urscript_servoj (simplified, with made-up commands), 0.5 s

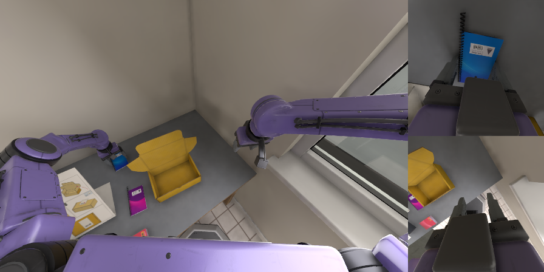R joints 152 40 46 131 -48 -69 81, 408 -130 342, 26 4 -97, 17 -99 0, 50. L joints 94 47 22 55 -23 -51 36, 507 544 13, 0 0 -100, 64 -77 0, 78. Torso joints 825. Base. Camera 125 3 754, 62 2 -78, 4 -100 0
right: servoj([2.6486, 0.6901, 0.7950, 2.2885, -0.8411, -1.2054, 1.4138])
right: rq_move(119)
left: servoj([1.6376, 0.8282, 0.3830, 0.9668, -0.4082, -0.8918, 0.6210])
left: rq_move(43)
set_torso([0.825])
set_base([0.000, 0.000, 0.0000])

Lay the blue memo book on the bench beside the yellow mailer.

right: servoj([2.6482, 0.6901, 0.7945, 2.2886, -0.8419, -1.2047, 1.4136])
left: servoj([2.0997, 0.9374, 0.1808, 1.3437, -0.6180, -0.9503, 0.7850])
left: rq_move(60)
set_base([0.000, 0.000, -0.0001])
